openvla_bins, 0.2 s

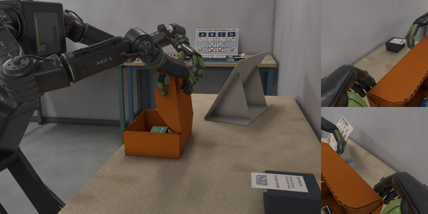R 43 -54 1047, 3 75 67, 94 -25 24, 47, tips 14 16 124, 22 78 126, 4 78 125, -13 78 121, -27 80 109. L 95 -113 1259, -16 97 -17, -73 0 69, 46, tips 14 -16 125, 21 -77 125, 4 -77 125, -13 -78 121, -28 -80 109. Base. Camera 434, -2 -97 -25

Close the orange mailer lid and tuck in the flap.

128 129 128 127 128 127 117 129 129 128 128 128 128 128 128 128 128 128 128 128 128 128 127 128 129 127 129 126 119 129 128 128 128 128 128 128 128 128 128 128 128 128 128 128 128 128 128
